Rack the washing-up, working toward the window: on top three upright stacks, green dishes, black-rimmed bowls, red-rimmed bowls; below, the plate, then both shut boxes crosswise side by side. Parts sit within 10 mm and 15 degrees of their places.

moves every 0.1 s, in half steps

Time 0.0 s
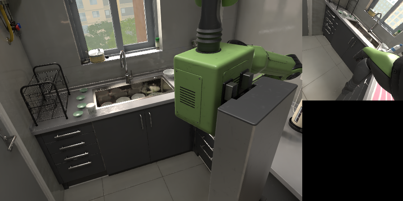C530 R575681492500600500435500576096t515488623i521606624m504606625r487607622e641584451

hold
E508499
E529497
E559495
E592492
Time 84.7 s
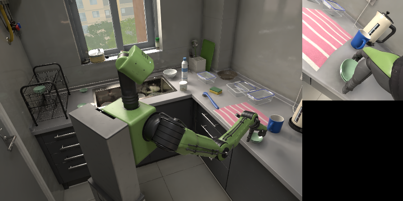C530 R644710483500600500592500539095t515492624i524602625m506602625r490541566e566671424

hold
R500500500
hold
Rt500504500i500494500m500495500
R500500500t500512500i500486500m500487500
Rt500512500i500487500m500487500
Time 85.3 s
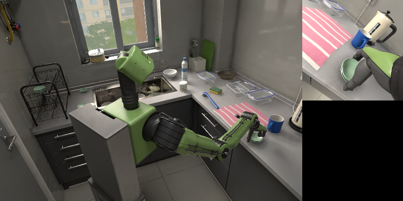C530 R644711483500600500592500539077t515500625i524592625m506593625r490541566e566672424

Rt500511499i500487500m500487500
Rt500503500i499498500m500500501
Rt501512501i499495501m500498500r500500498
Rt501521501i499491501m500494499r500500497
Rt501522501i499488501m500491499r500500497
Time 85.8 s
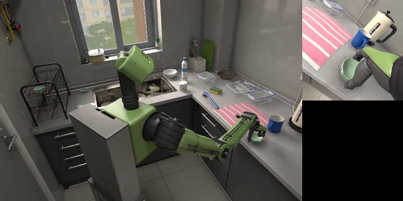C530 R644711483500600500592500539072t515503625i524591625m506590625r490541563e566672424

Rt501523499i499485499m500489498r500500497
Rt501522499i499485500m500489499r500500497
Rr500500497
Rt501523499r500500497
R500496500
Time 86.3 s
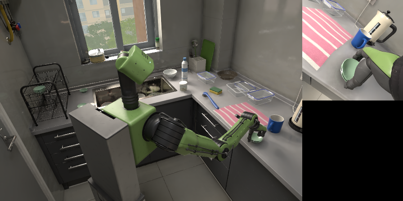C530 R644711483500600500592500539071t515503625i524589625m506589625r490541559e566672424

R500488500r500501498
R502478500
R500468500500502500500
R500460500r500501499
R498450498500502502500
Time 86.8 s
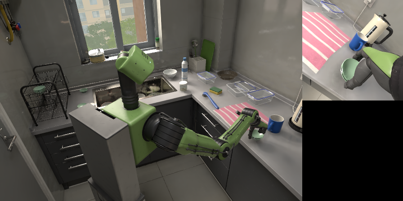C530 R644704482500600500593500538071t515503625i524589625m506589625r490542557e567670425

R498440490500504502500
R492444468500512500500
R485456441500518500500
R480474419500524500500
R478488409500530502500
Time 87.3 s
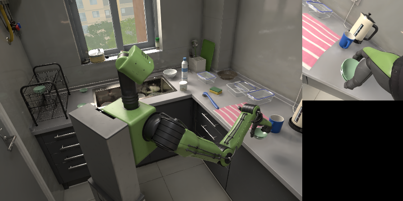C530 R640693469500600500597500523071t515503625i524589625m507589625r490542556e568673417

R474502405500534502500
R474508409500534502500
R476510415500532500500
R480508425498530500500
R485506445498522500500
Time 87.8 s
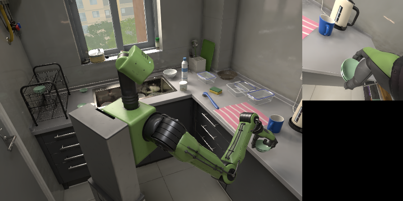C530 R634694447500600500600500494071t515503625i524589625m507589625r490542556e566679399

R490504465498514500500
R495502484
hold
hold
hold
R500500500500502500500 B500500506
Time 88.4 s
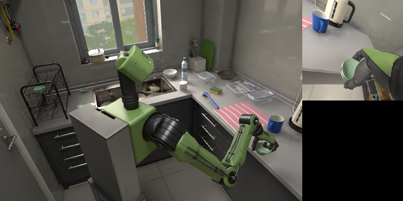C530 R633695444500600500599500490071t515503625i524589625m507589625r490542556e566680395

B499500516
R500498502500500500500 B499500528
R498498504 B499500539
B498500549
B498500558
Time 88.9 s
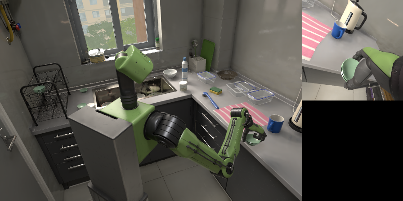C530 R627695466500600500600500503071t515503625i524589625m507589625r490542556e566680406

R498498502 B498500565
B497500571
B497500575
B497500578
R500498500500500500500 B497500580
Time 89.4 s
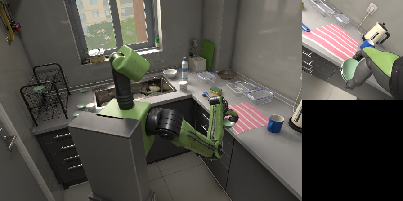C530 R604695506500600500595500530071t515503625i524589625m507589625r490542556e562680432

B497500579
B498500577
B498500573
B497500568
B497500561
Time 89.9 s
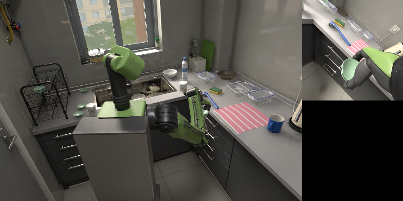C530 R571695539500600500584500555071t515503625i524589625m507589625r490542556e551680457

B498500552
B499500543
R500500500 B499500532
B499500521
R501498499 B500500510
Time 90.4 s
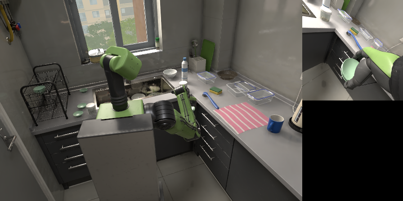C530 R553695551500600500576500565071t515503625i524589625m507589625r490542556e543680468

R503498497 B504500506
B510500510
R498500501500500500500 B518500521
R497500505 B527501532
B535501541
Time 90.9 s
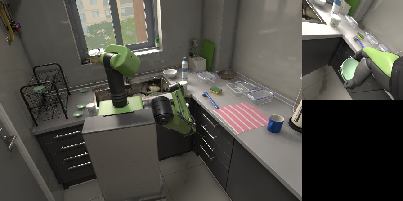C530 R542695566500600500571500570071t515503625i524589625m507589625r490542556e538680480

R496500505 B543502548
B549502556
R497500502 B555503564
B560504569
R496500500 B564504574
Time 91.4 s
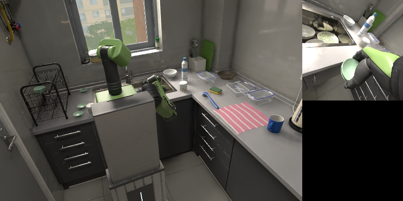C530 R497695608500600500553500585071t515503625i524589625m507589625r490542556e514680521

B567505576
R497498499 B570505580
B572505581
B572506581
B571506581
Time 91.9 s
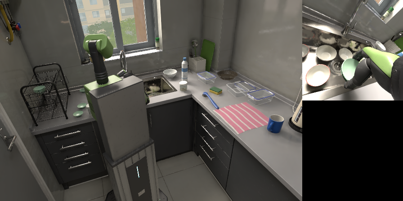C530 R426695645500600500525500597071t515503625i524589625m507589625r490542556e469680567

B569505577
B566505572
B561505570
B557504564
B551503556
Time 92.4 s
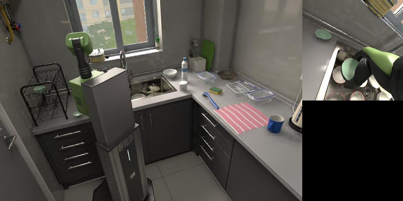C530 R356695660500600500499500600071t515503625i524589625m507589625r490542556e417680596

Rt502523499i498486500r500501499 B545503549
B538503543
R502498498 B530502533
B522502522
R505496497 B514501513
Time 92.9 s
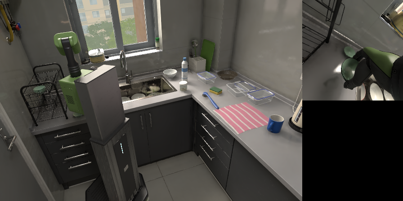C530 R320695660500600500486500599071t516503625i524590625m506589625r490543556e386680606

R505496497 B506501506
hold
hold
hold
hold
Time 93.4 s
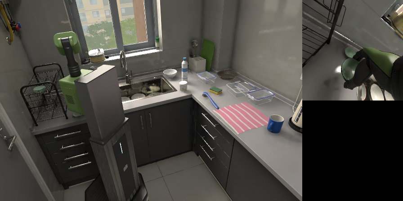C530 R320695660500600500485500599071t516503625i524590625m506589625r490543556e384680606

hold
R500498500
hold
hold
hold
R495496515
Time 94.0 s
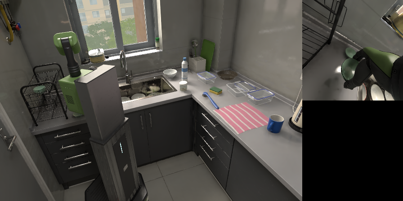C530 R319695660500600500485500599071t516503625i524590625m506589625r490543556e383680606

R490494532500502500500t500523499
R482492557500504500500
R478490579
R475492595
R475496599501500503500
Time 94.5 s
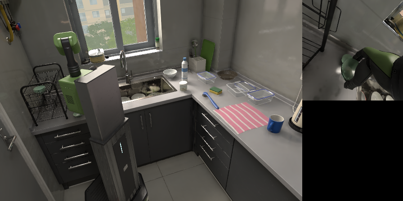C530 R314694676500600499487501599071t515503625i524590625m506589625r490543556e375671612

R478506590501498503500
R481516576501494503500
R486524550
R494526527501496503500
R499516510
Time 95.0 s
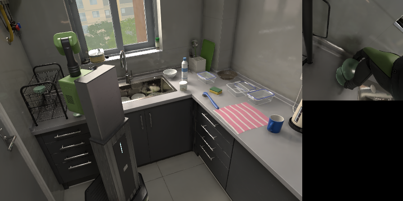C530 R310698693499600499484501599071t515503625i524590625m506589625r490543556e366660617

hold
hold
R501500498
hold
hold
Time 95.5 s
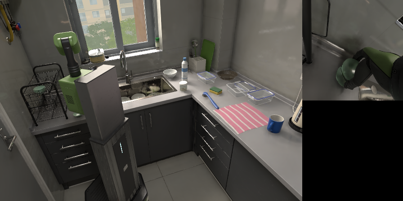C530 R310699694498600500483500599071t515503625i524590625m506589625r490543556e366660617

hold
R501512498
R503528499502498501500
R503534499
R502530501500498500500
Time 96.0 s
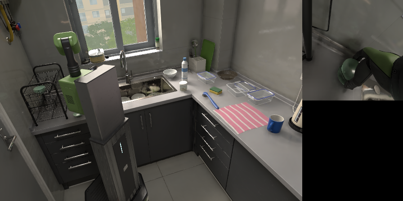C530 R310705694498600500482499598071t515503625i524590625m506589625r490543556e367662616

R500522500
R498516499500498500500
R501510498
hold
hold
R500498500
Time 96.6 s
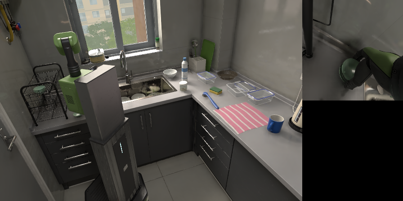C530 R310708694498600500481500598071t515503625i524590625m506589625r490543556e367663615

Rt500518500i499490500m500492499
Rt500506500i500497500m500497500
Rt500499500i500501500m500501500
Rt500498500i500502500m500502500
Rt500497500i500503500m500503500
Rt500497500i500504500m500504500
Rt500491499i500510500m500513499r500498504
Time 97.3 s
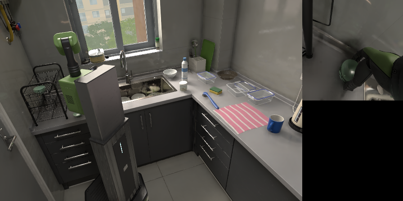C530 R310708694498600500481500598082t515498624i524595625m506594625r490543556e367663615

Rt500493500m500513499r500497506
Rm500507500r500498507
Rm500500501r500499506
hold
Rr500500502
R500502500m500499500r500500501
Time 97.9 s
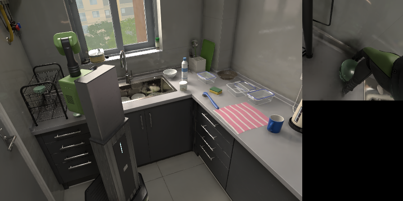C530 R310708694498600500481500598096t515491624i524602625m506603626r490540565e367663615

R500506500500498500500r500500501
R501510498501496498500
R501514496
R501514496499496497500
R501508498
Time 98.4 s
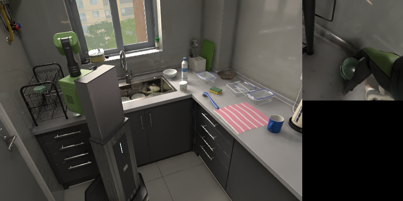C530 R311711693500600500479500598096t515491624i524602625m506602626r490540566e367663615

hold
hold
Rt500509500i500491500m500492499
Rt500512500i500487500m500489499
Rt500511500i500489500m500488500
Rt500511500i500502500m500487501
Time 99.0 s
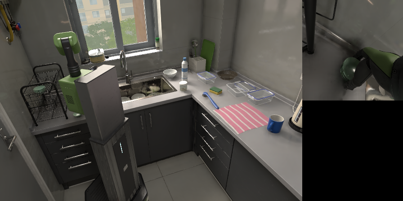C530 R311711693500600500479500598076t515501624i524592625m506592625r490540566e367663615

Rt500504500i499498500m500499500
Rt501513501i499492501m500497500r500500498
Rt501521500i499488501m500492499r500500497
Rt501522500m500490499r500500497
Rt501523499i499487500m500489499r500500497
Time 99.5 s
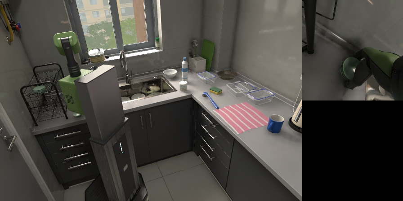C530 R311711693500600500479500598072t515504625i524592626m506590625r490540563e367663615

Rt501522499r500500497
Rr500500497
Rr500500497
R500492500
R500482500500502500500r500501497
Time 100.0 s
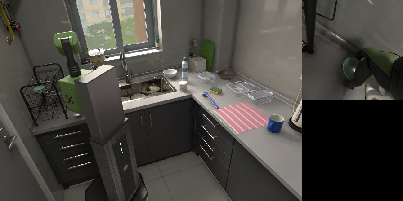C530 R311710693500600500479500598072t515504625i524591625m506590626r490540558e367663615

R500470500
R501462498502504501500
R499448496r500501499
R501432490500504500500
R498416479498504499500
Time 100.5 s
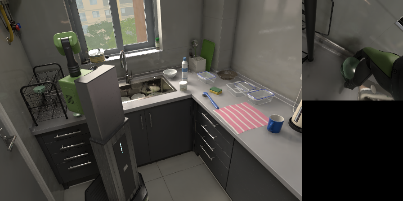C530 R311697692500600500482500598072t515504625i524591625m506590626r490542556e367662616

R496406467
R491402462500498500500
R488402458500494500500
R482404457500492500500
R480404458500488500500
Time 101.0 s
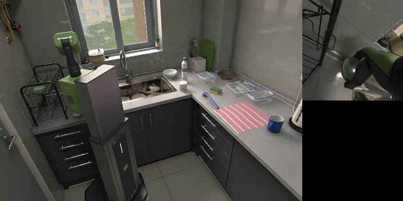C530 R307671682500600500478499598072t515504625i524591625m506590626r490542556e365659617

R478406457500486500500
R476406457500484500500
R471408453498480499500
R465410451500476500500
R459416452500474500500
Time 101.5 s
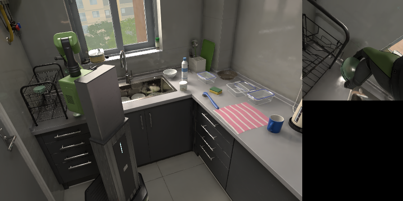C530 R300647670499600501461499592072t515504625i524591625m506590626r490542556e355650616

R451424449500472500500
R439434446500468500500
R430446441500466500500
R423460438498468499500
R419472437498468499500
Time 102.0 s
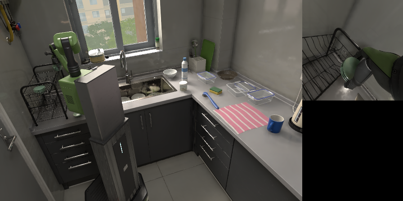C530 R282633654500600500436500577072t515504625i524591625m506590626r490542556e342638610

R418478435500468500500
R418484433500470500500
R423488432499474502500
R428490434499476502500
R440492444501480503500
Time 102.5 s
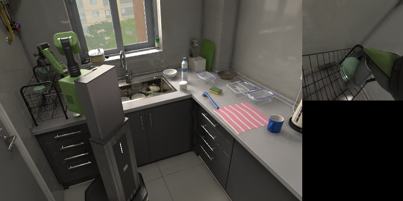C530 R262630637500600500418500558072t515504625i524591625m506590626r490542556e330630599

R459494458499486502500
R476498476500492500500
hold
R499498497
hold
hold
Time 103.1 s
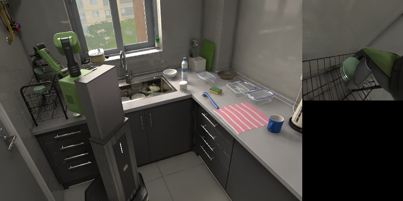C530 R258629633500600500416500554072t515504625i524591625m506590626r490542556e328628595

hold
B500500500
hold
B498500501
B496500502
B494500503
B493500505
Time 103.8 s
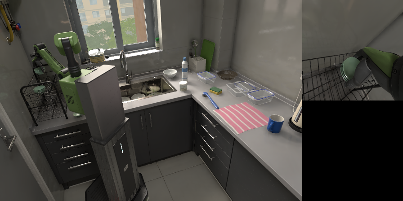C530 R259629633500600500416500554072t515504625i524591625m506590626r490542556e329628595

B492500506
B491500507
B490500507
B490500507
B490500508
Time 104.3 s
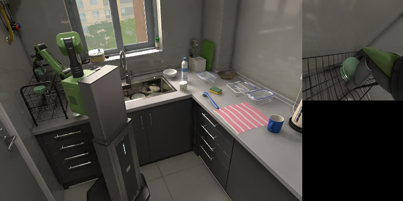C530 R262629629500600500415500553072t515504625i524591625m506590626r490542556e332628592

B490500507
B490500507
B490500507
B491500507
B492500506
